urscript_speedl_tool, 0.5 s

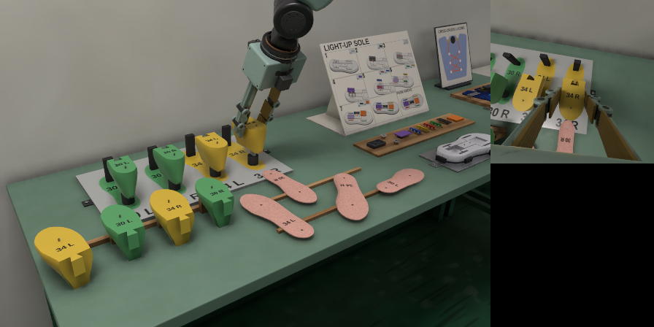R 16 448 1121, -25 90 36, 82 0 58, 60. Camera 570, 0 45 89, 100 0 0

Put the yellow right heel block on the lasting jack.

speedl(in_tool([-0.009, 0.000, 0.019, 0.00, 0.00, 0.00]), a=5)
rq_move(183)
